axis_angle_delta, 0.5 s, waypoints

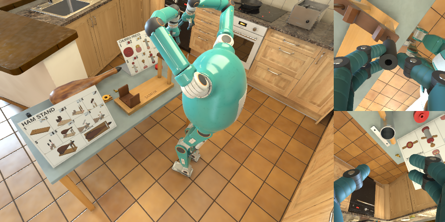R 353 -342 1179, 30 -28 -91, 72 70 2, 52, tips 0 -35 145, 12 34 146, -12 34 146. L 342 -133 1132, 2 -5 -100, -97 -25 0, 12, tips 0 16 145, 12 -12 146, -12 -14 146. Base. Camera -171 907 1788, 29 -59 -75, -87 -49 5

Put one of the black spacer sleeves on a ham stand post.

right position: 0.0 0.0 0.0; gripper: 5.2; thumb: 0.0 0.0 0.0; index: 0.0 0.0 0.0; middle: 0.0 0.0 0.0
left position: 0.2 -0.7 -4.3; rotation: 0.99 0.16 0.00 2.5; gripper: 0.0; thumb: 0.0 -1.4 -0.6; index: 0.0 1.1 -0.4; middle: 0.0 1.1 -0.4
